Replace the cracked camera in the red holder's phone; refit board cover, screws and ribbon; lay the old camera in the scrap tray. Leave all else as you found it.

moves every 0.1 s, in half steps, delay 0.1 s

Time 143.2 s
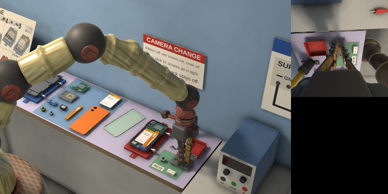C539 R534815553500600499445500417014e459676525

R493454510
R486454522
R480464544502500501500
R474480564
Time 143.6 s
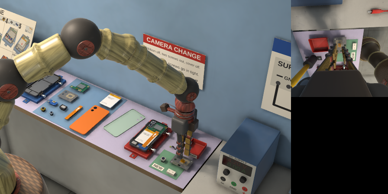C539 R533807557500600500445500417017e455672526

R467494583
R462496595501500503500
R458498600
R461496599503500502500
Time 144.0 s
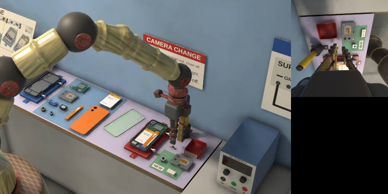C539 R526806575499600500445499417017e452673536

R459496598
R462496595503500502500
R465502582
R474506564
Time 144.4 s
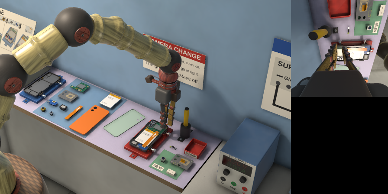C539 R517806598498600501445500417017e449676545

R483514537
R492516516
R496510502
hold
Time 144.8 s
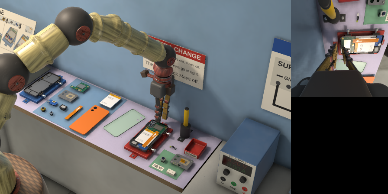C539 R515810603497600501445500417017e449678549

hold
hold
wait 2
R501496498
hold
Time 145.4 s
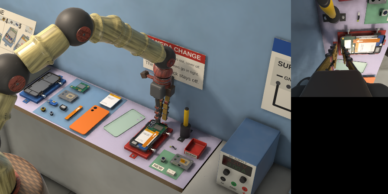C539 R515810603497600502445500417017e449678549

hold
R497498498
hold
R498500499
